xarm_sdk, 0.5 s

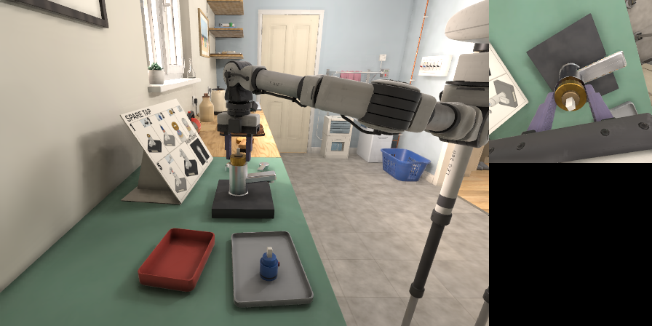R 838 5 147, 1 0 -100, -98 18 -1, 48. Camera 766 718 383, 7 -94 -34, -100 -8 1
arm.set_servo_cartesian([838.3, 4.8, 147.0, -179.7, 0.2, -100.6])
arm.set_gripper_position(367)

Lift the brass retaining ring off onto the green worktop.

arm.set_servo_cartesian([838.2, 5.8, 148.1, -179.7, -0.3, -37.0])
arm.set_gripper_position(293)
